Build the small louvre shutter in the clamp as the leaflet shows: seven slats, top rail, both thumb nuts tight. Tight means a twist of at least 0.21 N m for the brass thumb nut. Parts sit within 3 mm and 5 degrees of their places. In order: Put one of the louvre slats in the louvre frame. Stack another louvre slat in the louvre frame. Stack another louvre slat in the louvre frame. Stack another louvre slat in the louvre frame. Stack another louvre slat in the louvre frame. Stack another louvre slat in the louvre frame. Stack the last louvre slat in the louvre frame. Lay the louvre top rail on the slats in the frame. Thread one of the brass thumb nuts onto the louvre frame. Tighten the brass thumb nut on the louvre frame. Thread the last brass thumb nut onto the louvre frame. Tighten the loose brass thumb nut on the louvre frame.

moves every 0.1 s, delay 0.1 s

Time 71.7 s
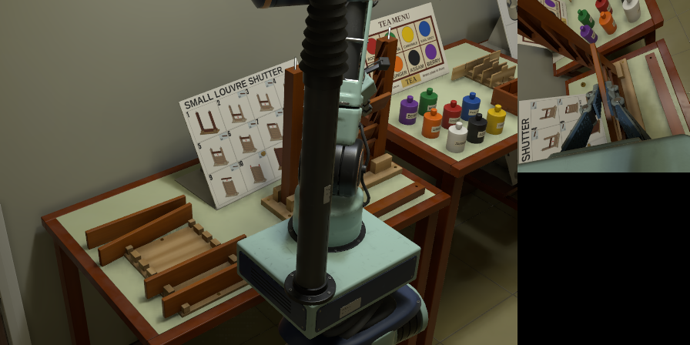C533 R567727672529575559559535427010e542605577

R496500506500499500500
R496501508
R498501507
R500501506500501500500
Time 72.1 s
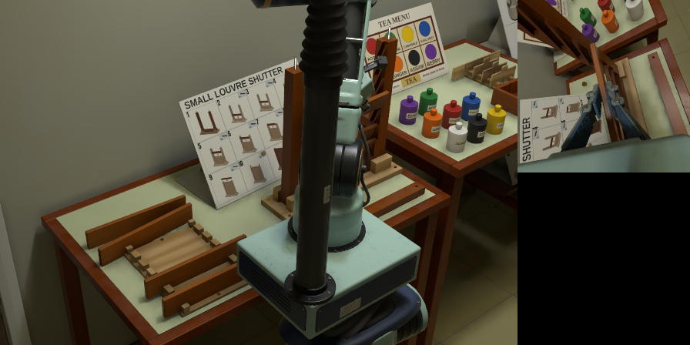C533 R566727675529575560560535428010e541606578

R499501506500502501500
R497503506499503501500
R496509506
R495516506
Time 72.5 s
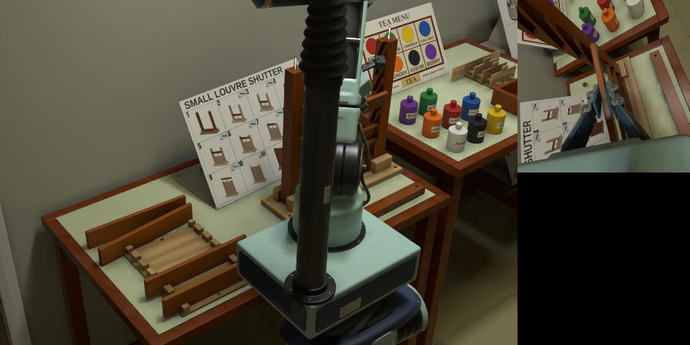C533 R565728677530576558557535426010e539607581

R495521507
R494524507
R494524507500500501500
R495521506
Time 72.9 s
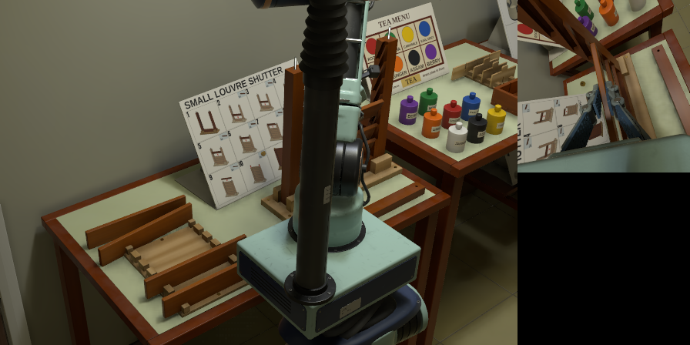C533 R563737679530576558557535425010e542612588

R496514504
R498508502500500500500
hold
hold
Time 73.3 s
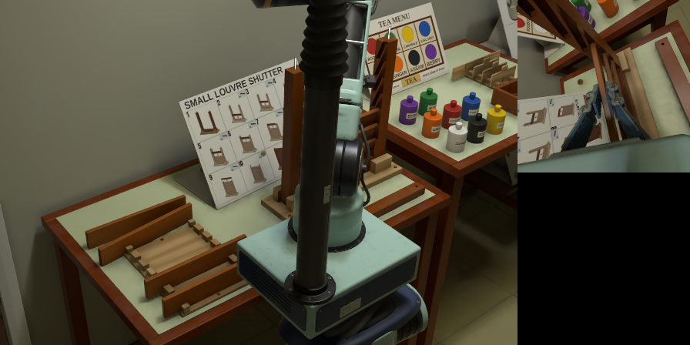C533 R562743681530576558557535425010e544617593

R500500501
hold
hold
hold
R500500500
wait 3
R500500500500500500515
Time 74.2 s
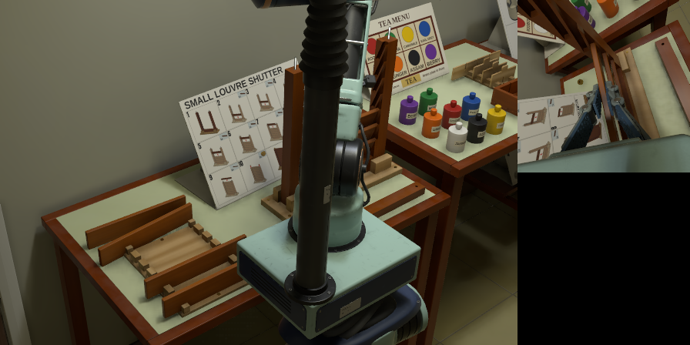C533 R562743681530576558557535425010e544617593

hold
hold
hold
hold
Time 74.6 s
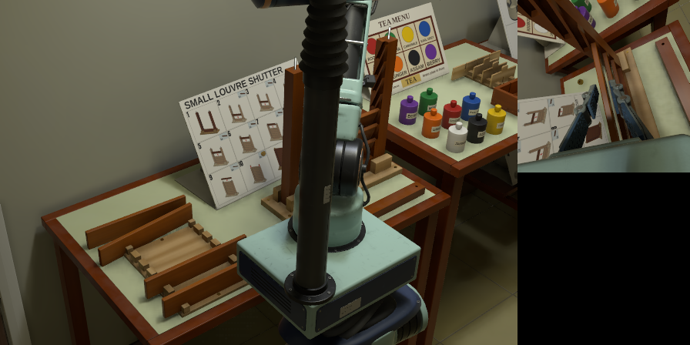C533 R562743681530576558557535425025e544617593

R501498499
R502493497500500500509
R504484491
R506473484499501500500
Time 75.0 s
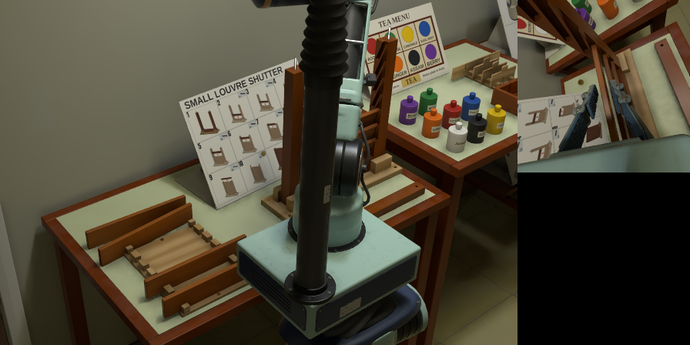C533 R563741681530576558557535426032e544616592

R504470473497502498500
R497474462495503497500
R489480453493504496500
R481486448492504496500
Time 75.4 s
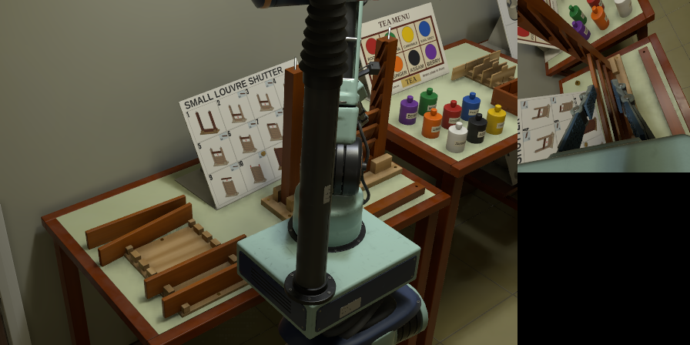C533 R563729667534578553555530422035e537606579

R472491448491504496500
R464494450491503496500
R457497454491502496500
R451500458492502496500
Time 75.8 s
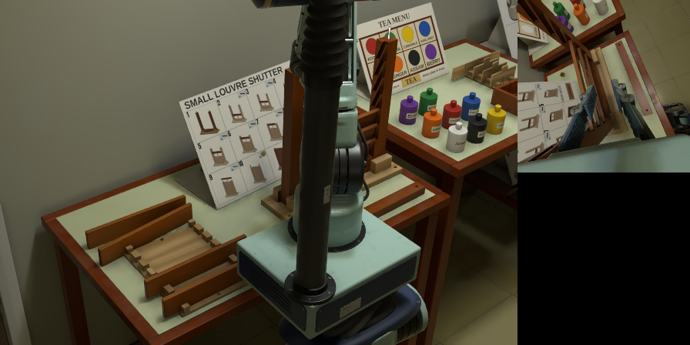C533 R549725645540581543553518417035e530599564

R448503464492501497500
R445505469493500497500
R442507472493499498500
R440509475494498498500e483507515
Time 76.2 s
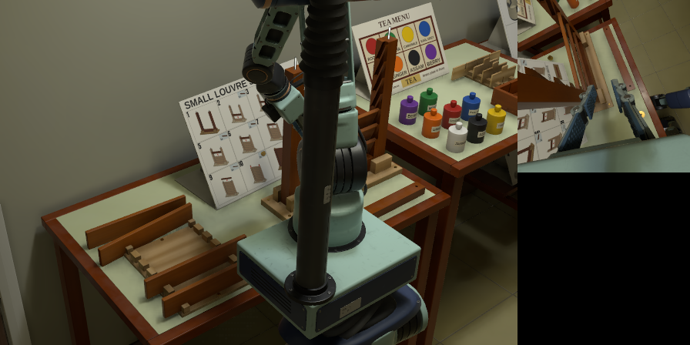C533 R527726630544583535553507415035e524598560

R440510478495497498500
R439512480495497499500
R439514482496497499500
R440515484497497499500
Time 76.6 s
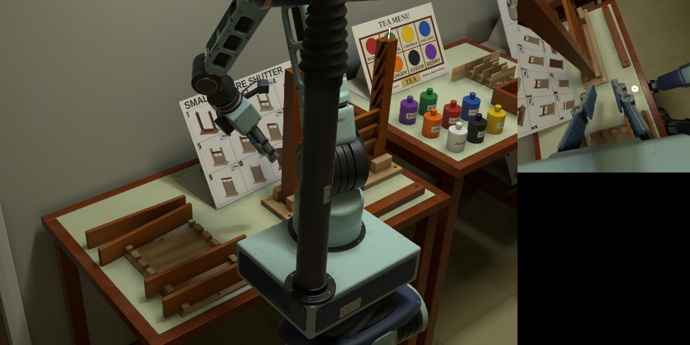C533 R501730621545584531556500417035e515602567

R440516486498496499500
R440518488498496500500
R440520489499496501500
R441521490499496501500
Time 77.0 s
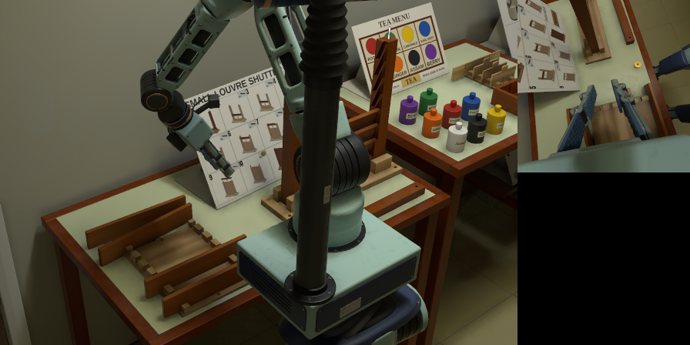C533 R474737616545584530560497420035e500611576

R442523491500496501500e463532513
R442525492501496501500
R443528494501496501500
R444530494501496502500
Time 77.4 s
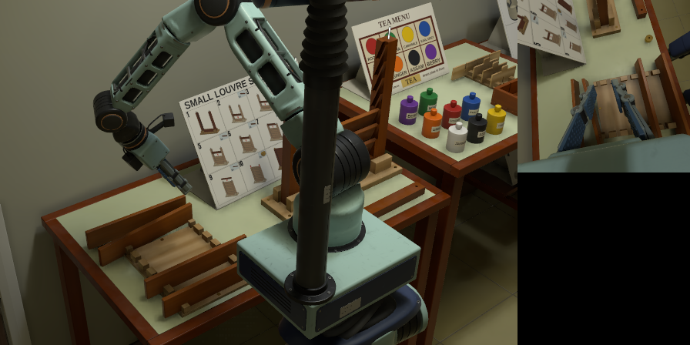C533 R449747612543584533564497424035e483625582

R452528495502497502500
R459525497502497503500
R470519498
R481513499501498502500
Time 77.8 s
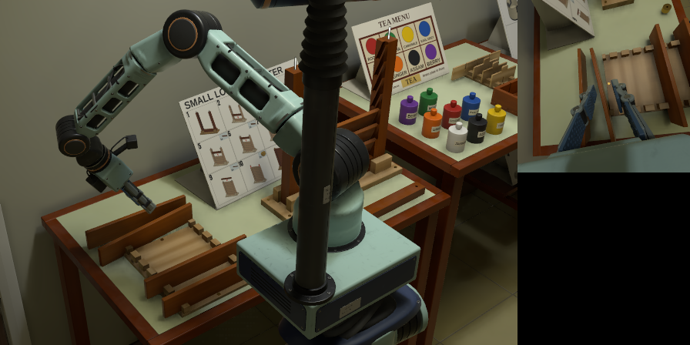C533 R429759610541584536567499426035e468641581

R491506500
R497502501
hold
hold
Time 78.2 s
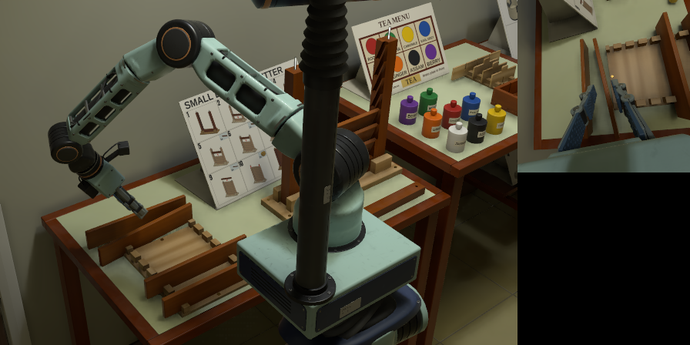C533 R425762610539584537568500427035e464646580

hold
R503504503
R508509508501500500491
R514518514501501500500
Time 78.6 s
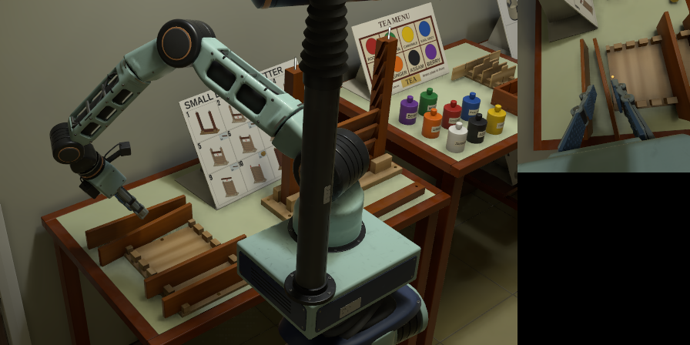C533 R426763611539584537568501427034e464646580

R518524517
R519527517
R517527516e503514514
R513526513
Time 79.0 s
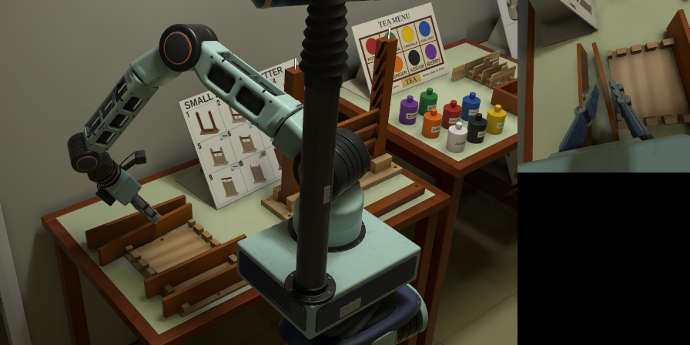C533 R434773618540584537568501426026e465649584

R510523511
R507516507
R505510504
R502504502
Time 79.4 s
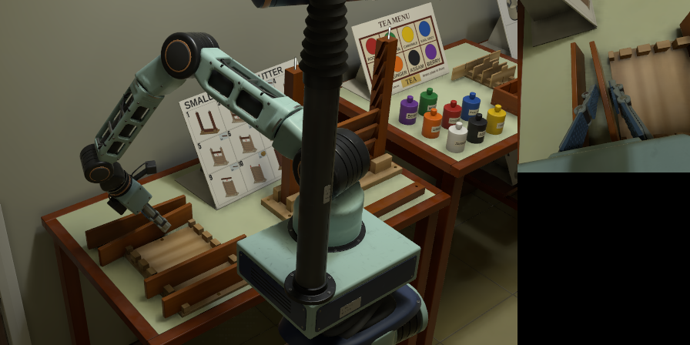C533 R438782622539584537568501426026e465655588

hold
R500500500
R500500500500500500475
hold
hold
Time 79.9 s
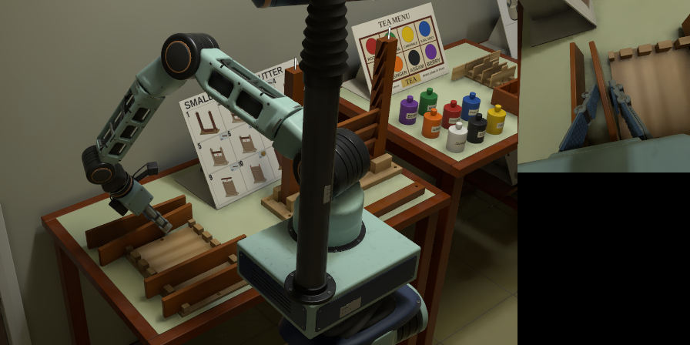C533 R438783622539584538568501426023e465656588

hold
hold
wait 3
R500495500
R501489500
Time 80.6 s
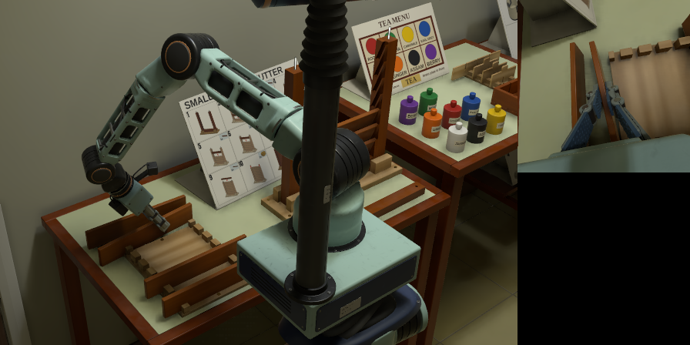C533 R438783622539584538568501426010e465656588

R505478500500502500500
R511470500499503500500
R521464501499506501500
R531462501499509500500
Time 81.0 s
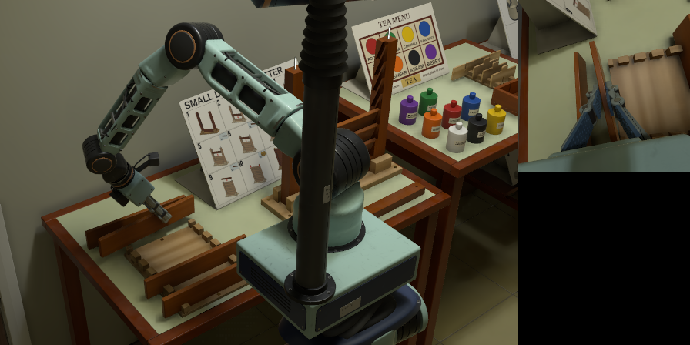C533 R440774622540584537566501425010e469649588

R542462502499511500500
R549465502499511500500
R555467503500511500500e539463499
R555470503500510500500e539466497
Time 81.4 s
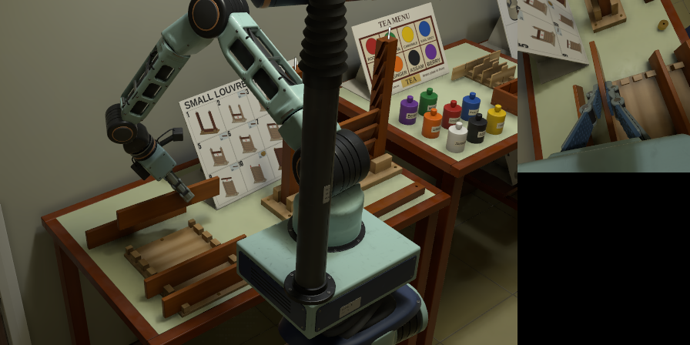C533 R457758623543585530555502417010e482631588

R556473503500508500500
R557475504501507501500
R557477505502506501500
R557478506502505500500
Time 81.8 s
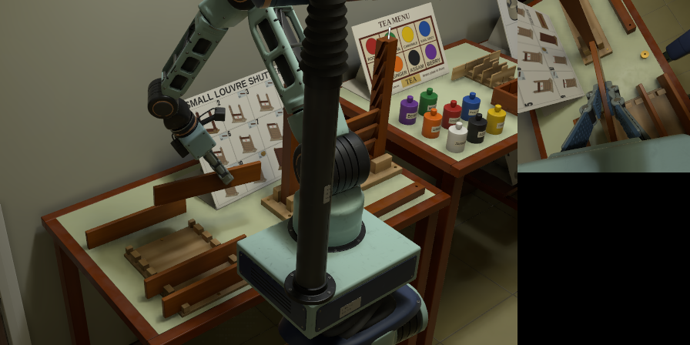C533 R482746624545586526545504411010e499616584

R558480508502503500500
R558481510503502501500
R559481513503501501500
R559481515504500501500
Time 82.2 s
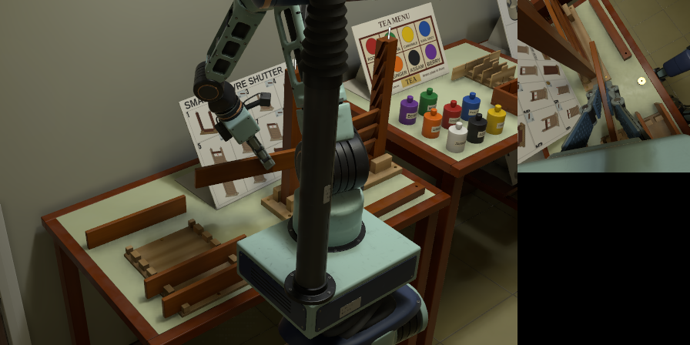C533 R507738627544585527540508409010e513606575

R557482518505499501500
R556483521505497501500
R554483525505496501500
R552483529506495502500
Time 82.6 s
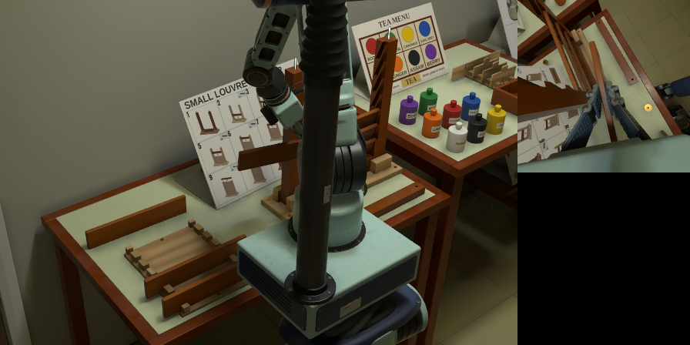C533 R532730635542585533542514410010e524600565

R548483534507494502500
R544482539507493502500
R539482545507493502500
R533483548508492502500
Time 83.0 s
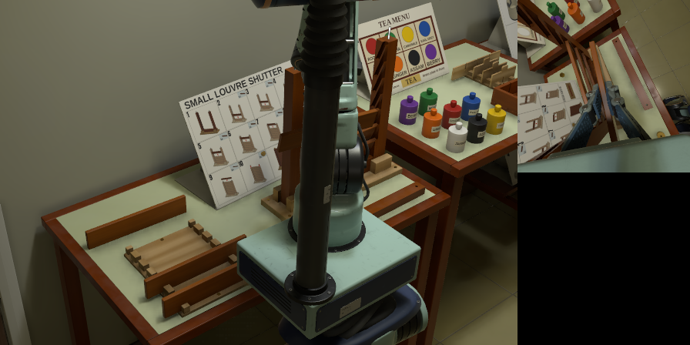C533 R554723649536583543549523416010e531598562

R524485544507492502500
R517487538506493502500
R510490527505495502500
R505493517503497501500
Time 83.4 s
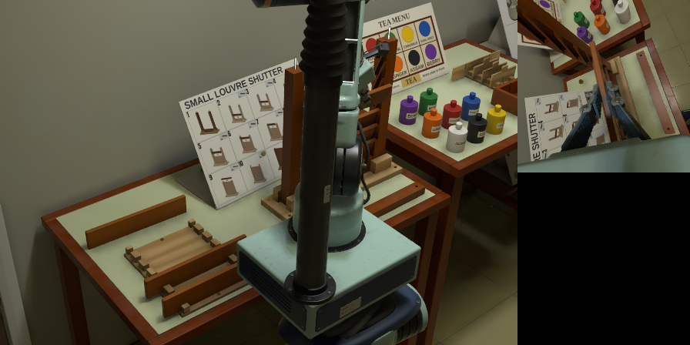C533 R566717667528579554557532424010e537600567

R501496509
R500499503501499500500
R499500501
hold
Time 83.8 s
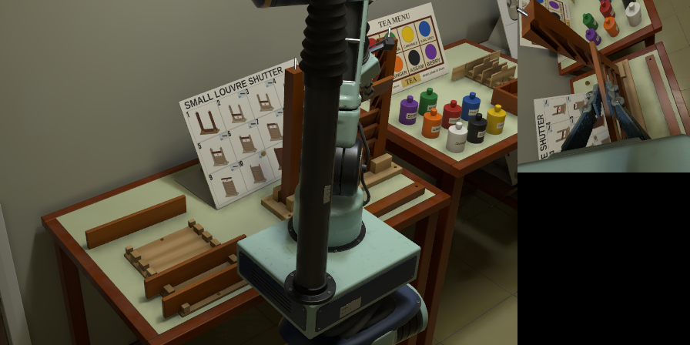C533 R567715672526578557559534427010e538601568

hold
R498500501
R497500503
R496501505499500500500
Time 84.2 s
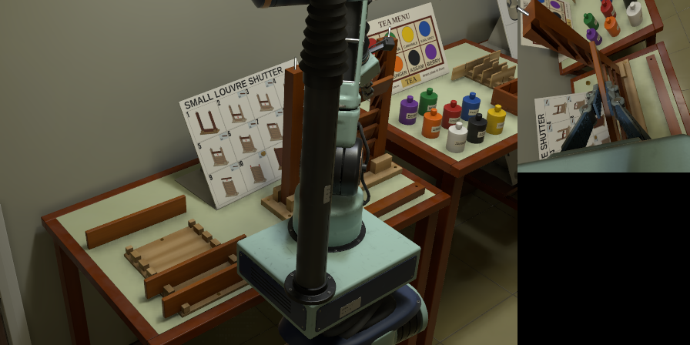C533 R567715672525578558559535427010e538601569

R495502507
R498501507
R500501506
R500502505500501501500
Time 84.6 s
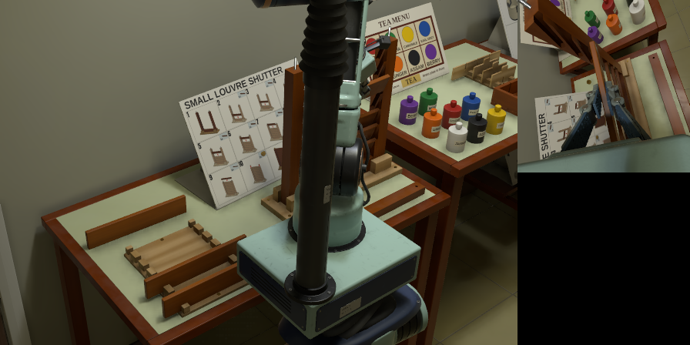C533 R565716675525578557559534427010e539602571

R497503505499503501500
R495508505
R495515506e496507514
R494522507501500501500e491510519
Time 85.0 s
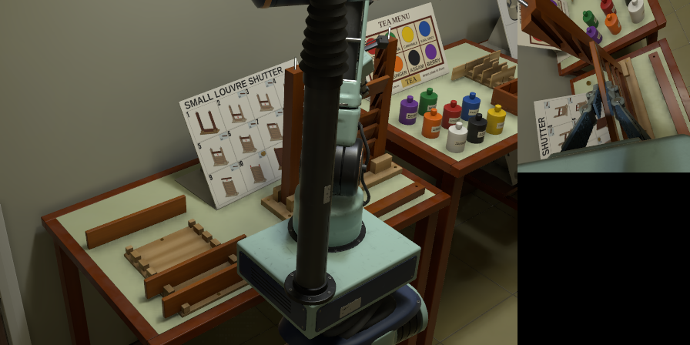C533 R565718677527579555556533424010e539603574

R493525507e486512522
R493524507
R493521505
R496514504
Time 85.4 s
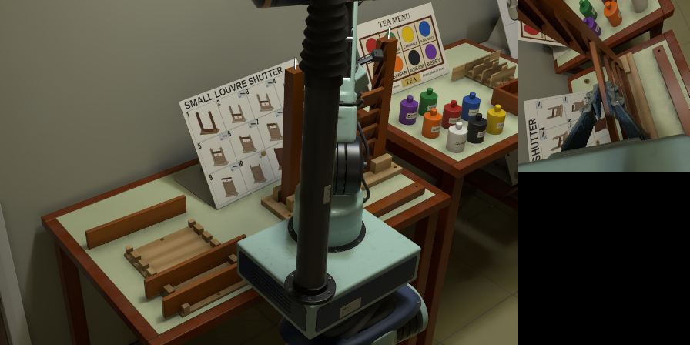C533 R562728680526579556556535425010e534608582

R498507503
R499502501
hold
hold
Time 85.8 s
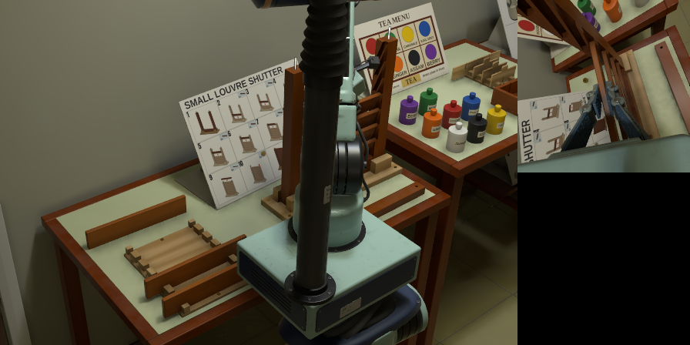C533 R562731681526578556556535425010e533610586

R500500500
hold
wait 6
R500500500500500500515
hold
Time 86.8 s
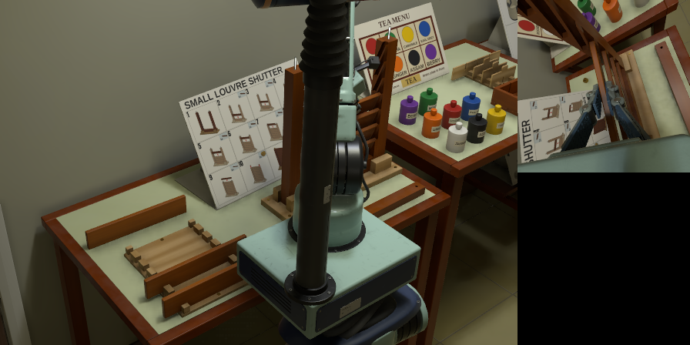C533 R562731681526578556556535425010e534610585

hold
hold
hold
R501497499
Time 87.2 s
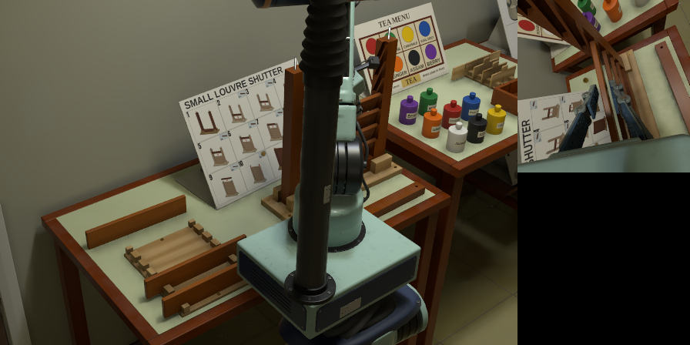C533 R561731681526578556556535425025e534610585

R502492497500500500508
R503482495500501500500
R503473493500503500500
R501469493499506500500
